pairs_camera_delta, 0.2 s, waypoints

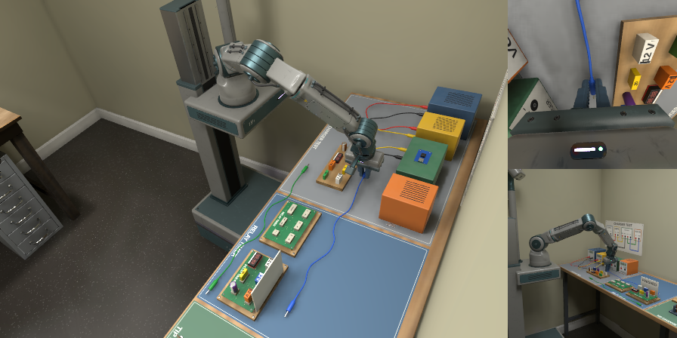R 372 15 1258, 26 54 80, -83 -29 47, 10. Camera 948, -13 -72 -68

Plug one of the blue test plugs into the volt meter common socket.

position x=-31 y=-148 z=-72 rotation rx=+2.4 ry=+12.7 rz=+12.2 grip=-10
